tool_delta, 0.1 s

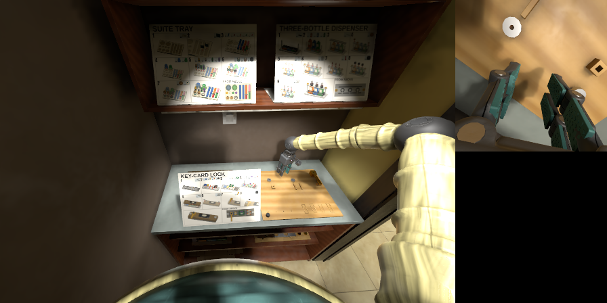R 372 766 691, 0 100 0, -89 0 -46, 42. Base. Camera 844, 0 65 76, 100 0 0

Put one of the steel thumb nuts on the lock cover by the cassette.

R538466503500500477500 B500500500
